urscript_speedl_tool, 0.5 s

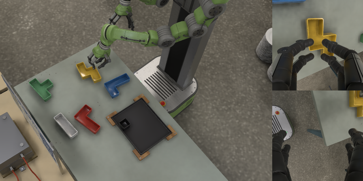R 15 1520 1299, -13 91 -40, -88 -30 -38, 126, tips 18 -74 147, 18 74 147, -18 74 147, -18 -74 147. L -113 1563 1069, -31 94 -14, -85 -34 -40, 16, tips 18 16 147, 18 -16 147, -18 -15 146, -18 15 146. Base. Camera 2512, 6 86 50, 100 -7 0

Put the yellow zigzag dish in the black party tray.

speedl(in_tool([0.000, 0.000, 0.000, 0.00, 0.00, 0.00]), a=5) # right
rq_move(0) # right
set_thumb([0.000, 0.000, 0.000]) # right
set_index([0.000, 0.000, 0.000]) # right
set_middle([0.000, 0.000, 0.000]) # right
set_ring([0.000, 0.000, 0.000]) # right
speedl(in_tool([0.020, -0.037, 0.061, 0.00, 0.02, -0.05]), a=5) # left
rq_move(222) # left
set_thumb([0.000, 0.000, 0.000]) # left
set_index([0.000, 0.000, 0.000]) # left
set_middle([0.000, 0.000, 0.000]) # left
set_ring([0.000, 0.000, 0.000]) # left
set_base([0.000, 0.000, 0.000])
